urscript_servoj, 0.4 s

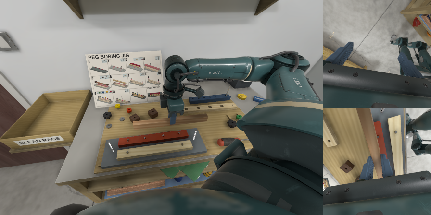R joints 90 72 -89 129 -90 92 -5, 345 -279 141, 0 -1 -100, -89 46 -1, 19. L joints 47 114 -32 108 111 -101 4, 271 513 289, 0 0 -100, 0 -100 0, 110. Torso joints 428. Base. Head -36 42. Camera 97 -49 503, 60 -44 -67, -59 -81 0
servoj([1.5760, 1.2524, -1.5543, 2.2495, -1.5622, 1.5972, -0.0910]) # right
rq_move(210) # right
servoj([0.8270, 1.9822, -0.5664, 1.8815, 1.9301, -1.7638, 0.0774]) # left
rq_move(0) # left
set_torso([0.428])
set_base([0.000, 0.000, 0.0000])
set_head([-0.6261, 0.7315])

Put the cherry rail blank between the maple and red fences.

servoj([1.5780, 0.9881, -1.5856, 2.2561, -1.5717, 1.5654, 0.1673]) # right
rq_move(255) # right
servoj([0.8262, 1.9817, -0.5600, 1.8794, 1.9322, -1.7689, 0.0780]) # left
set_torso([0.426])
set_base([0.000, 0.000, -0.0001])
